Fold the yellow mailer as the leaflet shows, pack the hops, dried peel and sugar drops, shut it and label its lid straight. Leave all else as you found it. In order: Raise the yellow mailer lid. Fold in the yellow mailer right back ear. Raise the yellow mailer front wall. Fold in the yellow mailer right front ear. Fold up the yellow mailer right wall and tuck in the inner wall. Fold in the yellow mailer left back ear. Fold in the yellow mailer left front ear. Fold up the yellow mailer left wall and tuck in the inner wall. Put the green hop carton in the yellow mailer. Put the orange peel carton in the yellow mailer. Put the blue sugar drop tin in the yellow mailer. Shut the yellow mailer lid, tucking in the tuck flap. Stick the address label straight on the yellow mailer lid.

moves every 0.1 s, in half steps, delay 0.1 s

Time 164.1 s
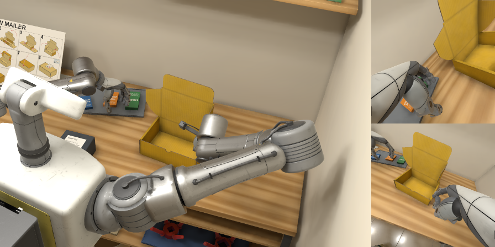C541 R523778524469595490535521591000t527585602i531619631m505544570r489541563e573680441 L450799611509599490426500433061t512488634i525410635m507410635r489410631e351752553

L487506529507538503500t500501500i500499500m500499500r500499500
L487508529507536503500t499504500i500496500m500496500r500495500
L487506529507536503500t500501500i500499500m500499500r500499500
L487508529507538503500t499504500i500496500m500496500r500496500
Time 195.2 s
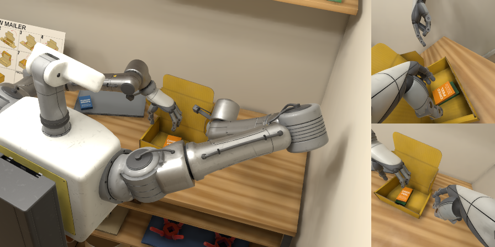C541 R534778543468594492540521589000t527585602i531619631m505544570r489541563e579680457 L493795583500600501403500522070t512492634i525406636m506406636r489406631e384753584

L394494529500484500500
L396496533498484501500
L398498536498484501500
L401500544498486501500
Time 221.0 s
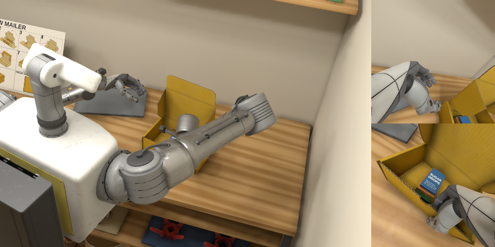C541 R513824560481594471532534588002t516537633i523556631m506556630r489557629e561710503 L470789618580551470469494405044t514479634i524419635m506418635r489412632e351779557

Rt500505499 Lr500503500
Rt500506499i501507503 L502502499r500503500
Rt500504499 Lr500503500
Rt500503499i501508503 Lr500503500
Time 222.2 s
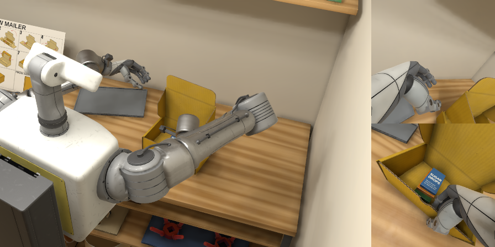C541 R513824560480593470532535588005t516534633i523555631m506555629r489556628e562710503 L475772621575561473467499406041t514477634i524420635m506419635r489418632e355772566

R496508481t500498500i500504501m500505502r500504501 L555404509516504516500t500503500i500498500m500499500r500499500
R499496484t499494500i501510502m500512503r500507501 L573422508516506516500
R499484488t499496501i501510503m500512505r500509502 L589440506515506514500t500503500i500498500m500498500r500498500
R500472493t499495501i501513503m500516505r500513502e498472501 L598456501515504514500i500498500m500498500
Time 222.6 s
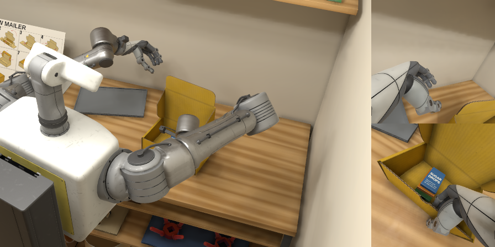C541 R512823558479593469532536587014t516531633i523561632m506561630r489561629e562709502 L488755624566571477463505407045t514480634i525419635m506418635r489417632e368760579

R501460494501502502500i501509503e501466497 L596468492516504513500t500502500i500498500m500498500r500498500
R499440491506506505500t499495501i501509502m501508502r500510501e517462476 L582482482515504511500t499504500i500496500m500497500r500497500
R496424483511510512500t500498500i500503501m501501501r500504500e529460458 L571496476511504509500t500502500i500498500m500498500r500498500
R497414482513512515500t499496500i500504500m500503501r500505500e538462442 L566502469511502509500t499505500i500495500m500496500r500496500
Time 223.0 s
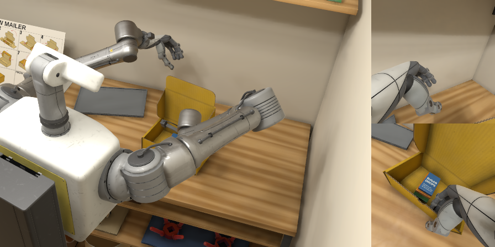C541 R512813557476593472534535588031t515527634i525574635m506575635r489574631e564703499 L507750623558579483459510409051t513483634i525415635m506415635r489415632e387752585

R505420479512510514500t500499500i500501500m500501500r500501500e537464438 L565506467511502509500t500501500i500499500m500498500r500498500
R528438478510508510500t499496500i500504500m500504500r500505500e535468435 L565508467511502509500t499504500i500496500m500496500r500495500
R550454478506506508500t499495500i500506500m500505500r500506500e531468435 L566506469510502508500t500501500i500499500m500499500r500499500
R568474475m500505500e523472442 L565508467508504509500t499505500i500495500m500496500r500496500
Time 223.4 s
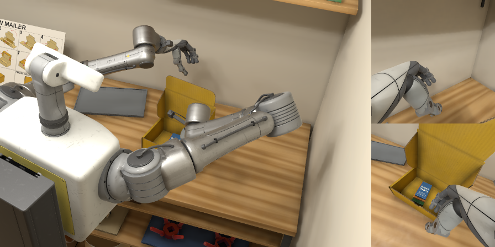C541 R516798553466592482537530588037t514524634i525577635m507577635r489578631e572695486 L521751617552584488456514411058t513486634i525412635m506412635r489411632e401750585

R576488477e518476451 L564508466510504510500t500501500i500499500m500499500r500499500
R580496479e514478457 L564506466511502509500t499504500i500496500m500496500r500496500
R574498481501500502500t500499500i500501500m500501500r500501500e508478465 L557506470510502508500t499506500i500494500m500494500r500494500
R553500495502500506500t500497500i500502500m500503500r500502500e503488483 L534504482
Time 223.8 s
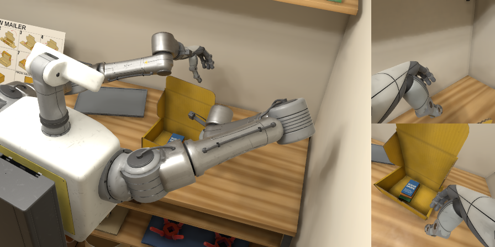C541 R532796549464592483537530588045t514520634i525582635m506581635r489582631e577690473 L535754610546589492453517413064t512489634i525409635m507409635r489408632e415747582

R531504510501498509500t500498500m500502500e498498504 Lm500496500
R518506519502498511500t499496500i500504500m500504500r500504500e496504512
R516506520502498511500t500499500i500502500m500501500r500502500e498506511
R519506516504498512500t499496500i500504500m500504500r500504500e496506515
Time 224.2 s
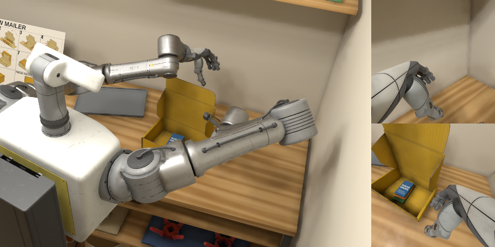C541 R539797551458589484534532589051t513517634i525585635m507585635r489585631e577688471 L537754609545589494453518414074t511494634i525404635m507404635r489403632e419746581

R520506515504498512500t500499500i500501500m500501500r500501500e491500523
R520508515504498512500t499495500i500504500m500505500r500504500e487494531
R521506520504500512500t500499500i500501500m500501500r500501500e485494535
R522506521504500509500t499496500i500504500m500504500r500504500e489504530
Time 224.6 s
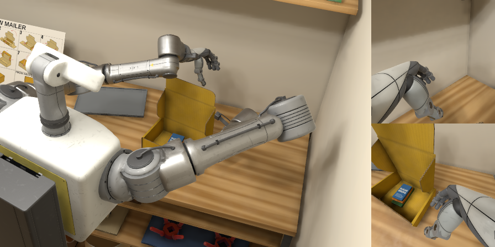C541 R544798555449585485529533590058t513514634i525588635m507588635r489588631e576688474 L538754609545589494453518414074t511494634i525404635m507404635r489403632e419746581

R518506519504498509500t500499500i500501500m500501500r500501500e497520517
R512506518502498511500t499495500i500505500m500504500r500505500e512550496
R513506515502498513500t500499500i500501500m500501500r500501500e521572478
R519504514504498512500t499496500i500504500m500504500r500504500e520574476
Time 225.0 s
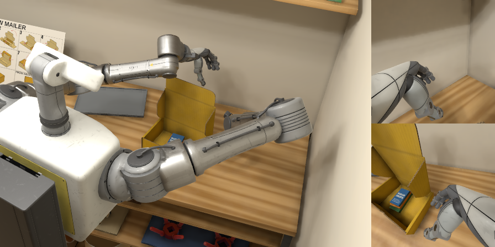C541 R547800559443581487525533591064t512511634i525591635m507591635r489592631e576691476 L537754609545589494453518414074t511494634i525404635m507404635r489403632e419746581

R520504515504498512500t500498500i500501500m500502500r500501500
R517504517504498512500t499495500i500505500m500505500r500505500
R515506519504498512500t500498500i500502500m500502500r500502500
R515506519504498512500t499496500i500505500m500504500r500504500
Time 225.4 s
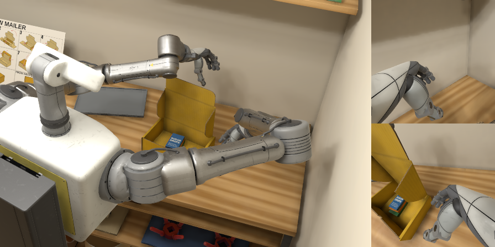C541 R552801563435575487520533592071t511507634i525595635m507595635r489595631e580705471 L538754609545589494453518414074t511494634i525404635m507404635r489403632e419746581

R514506517504498512500t500498500i500502500m500502500r500502500
R511506516504500512500t499495500i500505500m500505500r500505500
R501504519504500512500t500498500i500502500m500502500r500502500
R482506527503500508500t499495500i500505500m500505500r500505500
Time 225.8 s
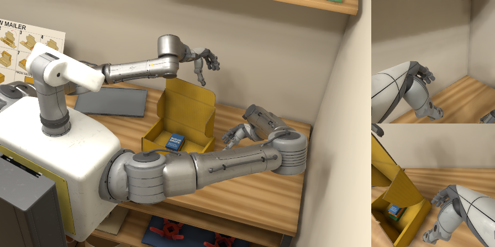C541 R555802567429569488516532593079t511503634i525599635m507599635r489599631e579716472 L538754609545589494453518414074t511494634i525404635m507404635r489403632e419746581

R459508536501500504500t500497500i500502500m500502500r500502500
R432510542t499495500i500505500m500506500r500506500e476510550
R424508541t499493500i500507500m500507500r500507500e476504553
R447504525502500499500t499491499m500510500r500510500e483504536
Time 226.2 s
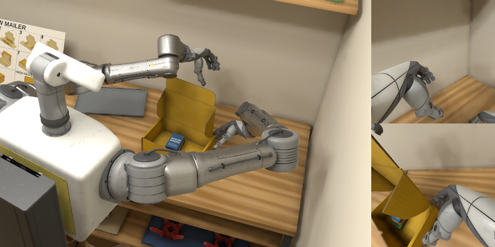C541 R545804575426567488515533593089t510498634i525604636m507603635r489604631e576720478 L538754609545589494453518414074t511494634i525404635m507404635r489403632e419746581

R480500506t499493499m500508500
Ri500504499r500504500
hold
Rr500501500
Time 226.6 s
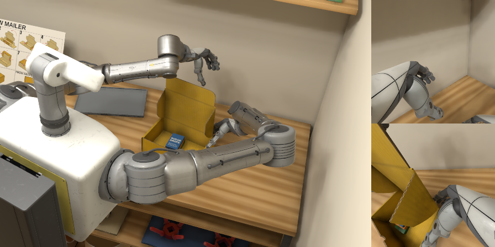C541 R541805577427567489515532593104t509490633i525610635m507613635r489613631e575720482 L538754609545589494453518414074t511494634i525404635m507404635r489403632e419746581

hold
R496498501 L494498499
R496496501 L492496498
hold
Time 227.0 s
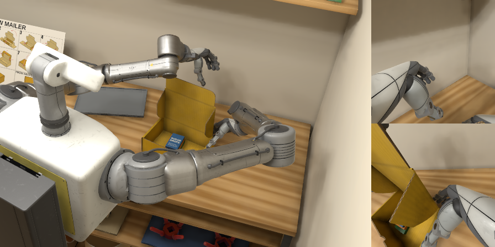C541 R541805577427567489515532593104t509490633i525612635m507613635r489613631e575720482 L537754609545589494453518414074t511494634i525404635m507404635r489403632e419746581

hold
hold
R485502496501498497500 L497498499
R475508493498498494500
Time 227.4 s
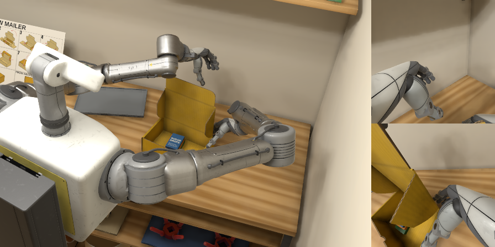C541 R540805577427567489515532594104t509490633i525612635m507613635r489613631e575719482 L537754609545589494453518414074t511494634i525404635m507404635r489403632e419746582

R471510493498498494500
R474512494500498493500
R482518495
R490522500 L495500493t500501500i500499500m500499500r500499500
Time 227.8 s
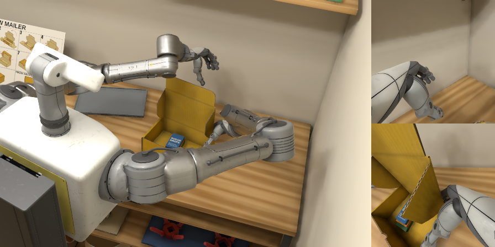C541 R536808576430570487515532594104t509490633i525612635m507613635r489613631e574717484 L537754609545589494453518414074t511494634i525404635m507404635r489403632e419746582

R494516499 L486506466501500502500
L477514438e487522495
L471518423501500504500e485526493
Rt501504501 L467518421500498507500e490524492
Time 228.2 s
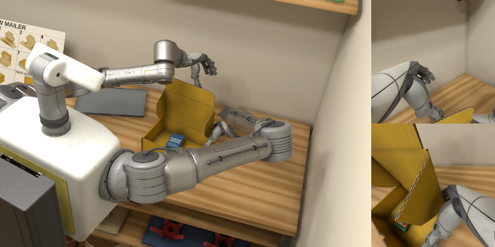C541 R535810577430570486515533593104t508487632i525612635m507613635r489613631e573719485 L534756601544589494453518414076t511495634i525403635m507403635r489402632e417749581

Rt501505502 L465522422500498510500e494522492
L465526425498500511500t500501500
Rt501506502 L464534427496500515500
R496504498503496501500t501507502 L465540432496500515500
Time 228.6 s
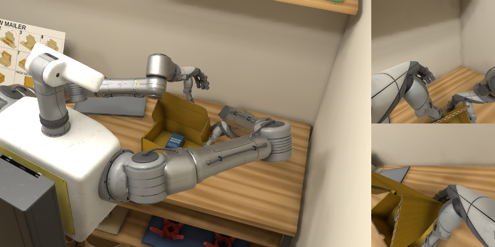C541 R535810576430570486515533593104t508487632i525612635m507613635r489613631e573719485 L526761585538592494453514413075t511494634i525403635m507403635r489402632e414754579

R500502500507486503500 L465548435496500515500t500503500
R505498504512474506500t501507502 L468554439496500515500e498524487
R510496508513468508500t501508502 L471560444496500515500t499504500e497524485
R511494509514466510500 L475566449497500514500e498528482
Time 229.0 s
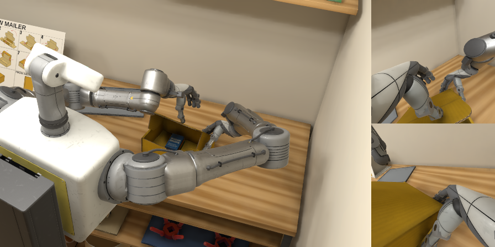C541 R536809577430569480502530595104t509489633i525612635m507613635r489613631e572724485 L519772572529595492452507412075t511494634i525403635m507403635r489402632e413760576

R508492512512464511500t501506502 L477572455497500514500t499504499e498530480
R505492511512468511500 L477574460497500514500
R501492504507480507500t500497499 L479578466497500509500
Rt499495499 L483574473
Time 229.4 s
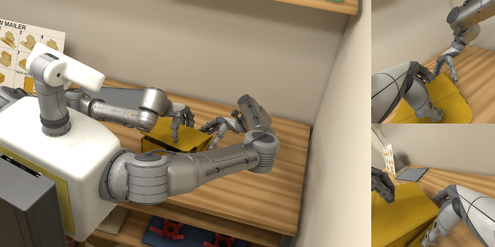C541 R538808579431566470478521595101t509495635i525612635m507613635r489613631e566735491 L515788563520598491452501412077t511497634i525403635m507403635r489402632e412767572

L490546482
L495516493t500501500
R497498499
Rt500499500 L497500499501500502500t500500501
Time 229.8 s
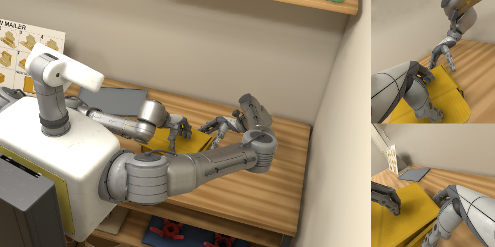C541 R538808579431565469476521595104t509491633i525612635m507613635r489613631e565736492 L513796560519598490452500412078t511498633i525403635m507403635r489402632e410772568

Lt500499500
hold
Lt500498500
hold
L500498500
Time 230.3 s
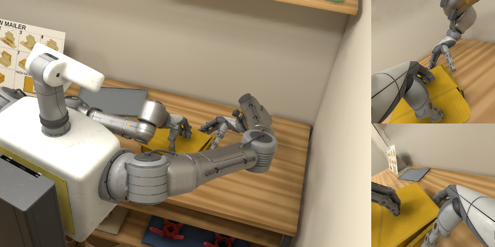C541 R538808579431565469476521595104t509490633i525612635m507613635r489613631e565736492 L513796560518598490452500412078t511497634i525403635m507403635r489402632e410772568

R498498497
Lt500498500
hold
hold
L499508491505500497500
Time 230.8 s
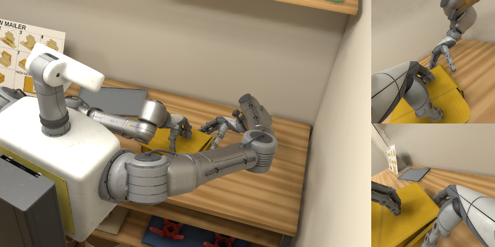C541 R538808579431565469476521595104t509490633i525612635m507613635r489613631e565736492 L513796560518598490452500412076t511496634i525403635m507403635r489402632e410772568

L500518483510500493500
L500524476512500492500e496514488
L501524477514500493500
L499522484519500489500
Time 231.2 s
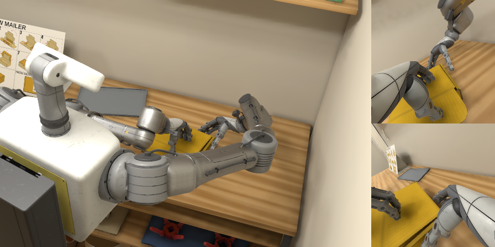C541 R538808579431565469476521595104t509490633i525612635m507613635r489613631e565736492 L514799558521598496452507412075t511494634i525403635m507403635r489402632e410774566

L498520489524500486500t500501500
L497518495529500482500
L497518499532500483500t500501501e487512492
L501518504532500483500e489508495
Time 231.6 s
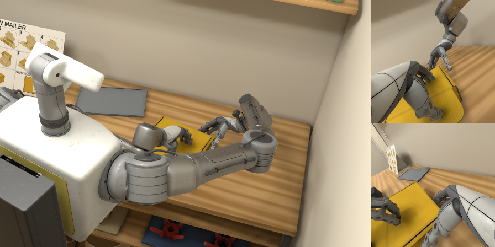C541 R538808579431565469476521595104t509490633i525612635m507613635r489613631e565736492 L514803556530595512454526415076t511496634i525403635m507403635r489402632e408778564

L504516512532500483500e491508497
L508508519526500485500e494502499
Ri500499501 L509500523518500488500t501497500
L505498518510500493500t501495500
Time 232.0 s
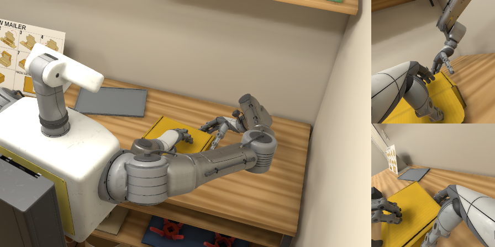C541 R538808579431565469477521595104t509490633i525615634m507613635r489613631e565736492 L516805558540586531458548423080t510499634i525403635m507403635r489402632e406779563

R495498496i500494502 Lt501492500
Ri500492503 Lt502490500
Ri501491503m500498500 Lt502488501
Ri501490503 Lt502488501
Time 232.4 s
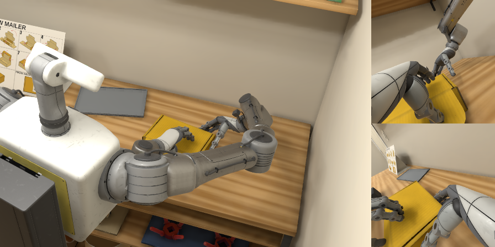C541 R538808579431566469477520595104t509490633i524618633m507614635r489613631e565736492 L517804560542584534459551425082t510501633i525403635m507403635r489402632e406779563

hold
R494500492i501489503m500498500 L500502510500498500500t502488501
R493500490i501489504 L503504518497496502500
R493500490i501488504 L505502521497496502500t502488500
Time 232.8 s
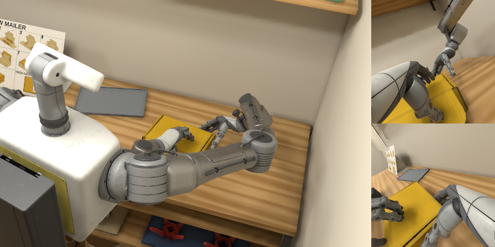C541 R538808579431566470477520595104t509490633i525617633m507613635r489613631e565736492 L517804560542584534459551424079t511499634i525403635m507403635r489402632e406779563

Ri501486504m500498501 L505496521t502487500
Ri501485504 L501494516503498498500
Ri501485504m500498501 L501496512t502485500
Ri501486504
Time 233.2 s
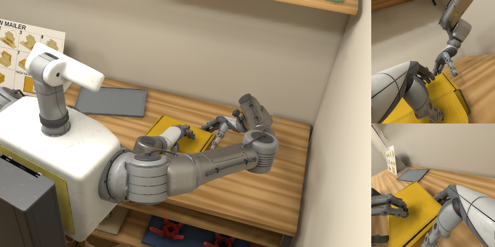C541 R538808579431566470478520595104t509490633i524615634m506612635r489613631e566736491 L518804563540586532460548422080t511499633i525403635m507403635r489402632e407779563

Rm500501500 Lt503484500
Ri502486504
Lt503484501m500499500r500499500
R492502491 L499504506500500500500t502486501i500497500m500497500r500497500
L497510502493502505500t503483501i500499500m500499500r500499500
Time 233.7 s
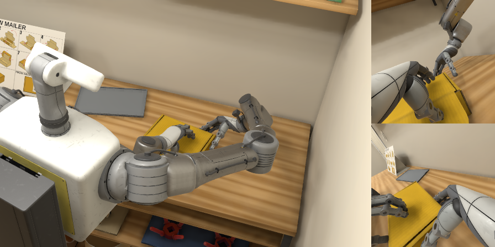C541 R539807579431566471478520596104t509490633i524613634m506612636r489613631e566736491 L518804563540586532460548422079t511498633i525403635m507403635r489402632e407779563

R493502493i502486504 L497514499492502506500t502487501i500496500m500497500r500497500
L497514499494500502500t502488501i500501500m500501500r500501500
L498512497t501494501i500497500m500497500r500497500e500502500
L498512497505500497500t500496501m500501500r500500499e500502500
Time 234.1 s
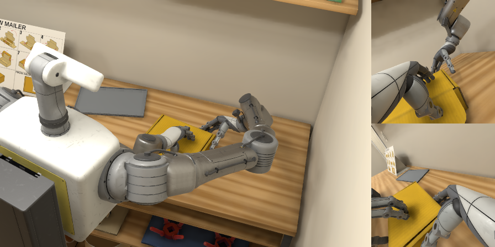C541 R539807580431566471478520596104t509490633i525612635m506613636r489613631e565736492 L517806562537589526457541420076t512492634i525400635m507400635r489400632e407779563

L498512497509500496500t500499501i500498500m500498500r500498500
L498514497509498496500t499505501i500496500m500495500r500495500
L499514503508498494500t498510500i500495500m500493500r500493500
L505508514510500493500t498511500i500495500
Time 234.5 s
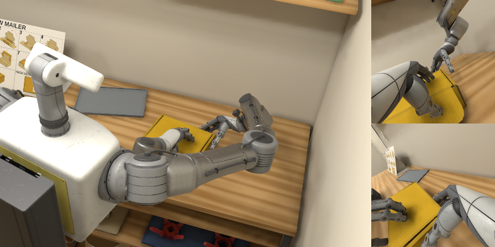C541 R539807579431566471478520596104t509490633i526612635m506613636r489613631e566736492 L517807560538588529458544421077t512492635i525398636m507398635r489397632e407779563

L506504520509500496500t498511499
Ri499488503 L508504526t499509498
L506506523t499506498
L501508516t500503499
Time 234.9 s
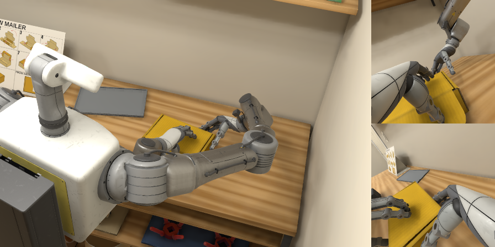C541 R539807579431566471478519596104t509490633i526612635m506613636r489613631e565736492 L518805562540586532459548422096t509506634i525393635m507393635r488392631e407779563

Ri499488503 Lt500499500
hold
Ri498489503 Lt501496501
L496510505500500500500t501495502
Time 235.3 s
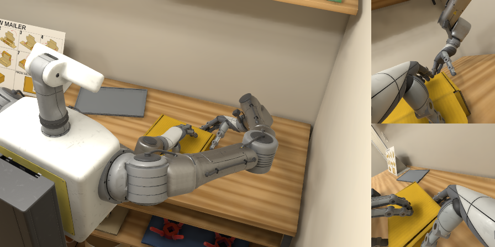C541 R539807580431566471478519596104t509490633i525611635m506613636r489613631e565736492 L519805563540586531459548422101t509510632i525393635m507393635r488392631e407779563

Ri499490503 L495512503490500507500t501494502e499494506
L492512498488500508500t501494502e501494504
L490510492495500503500
Ri500491502 L488512486504500499500t501496501
